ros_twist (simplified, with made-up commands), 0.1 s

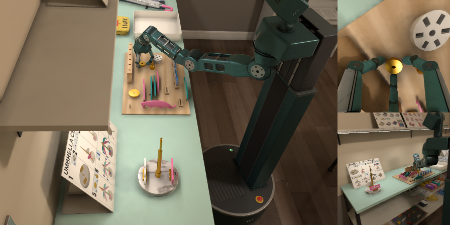R 463 -523 24, 0 -1 -100, -31 95 -1, 47, tips 0 -32 153, 28 16 152, -28 16 152. Base. Camera 881 903 1183, -27 -64 -72, -94 32 7

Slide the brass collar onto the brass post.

twist: {linear: {x: 0.000, y: 0.000, z: 0.000}, angular: {x: 0.00, y: 0.00, z: 0.00}}
gripper: {position: 0.040}
thumb: {thumb_x: 0.000, thumb_y: 0.030, thumb_z: 0.000}
index: {index_x: -0.020, index_y: -0.010, index_z: 0.000}
middle: {middle_x: 0.020, middle_y: -0.010, middle_z: 0.000}
cmd_vel: {linear: {x: 0.000, y: 0.000}, angular: {z: 0.00}}
